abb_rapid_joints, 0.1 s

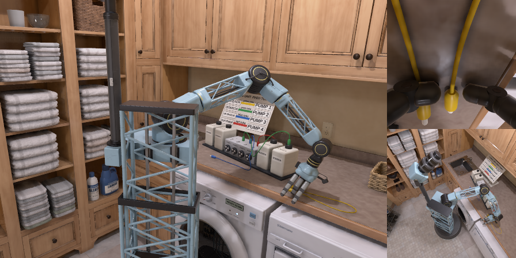R joints 50 68 -42 89 -126 -67 -86, 250 -621 966, 9 33 -94, -89 45 8, 24, tips 0 -24 157, 30 124 157, 0 23 160, -30 125 157. Torso joints 728. Base. Camera -1171 -322 1669, 95 16 -27, 18 -98 2
MoveAbsJ [49.6,68.2,-42.0,89.0,-125.8,-66.9,-86.1], vmax, fine, tool0;
g_MoveTo 24.4;
Set_thumb [0.0,-24.4,156.7];
Set_index [30.3,124.3,156.8];
Set_middle [0.0,23.3,159.9];
Set_ring [-30.3,124.5,156.7];
Set_torso [728.4];
Set_base [0.0,0.0,0.0];

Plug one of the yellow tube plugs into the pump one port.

MoveAbsJ [48.7,67.9,-41.9,90.2,-125.8,-66.4,-86.0], vmax, fine, tool0;
g_MoveTo 25.4;
Set_thumb [0.0,-25.9,157.9];
Set_index [30.3,123.7,157.4];
Set_middle [0.0,23.5,160.3];
Set_ring [-30.3,124.2,157.0];
Set_base [0.1,0.0,0.0];
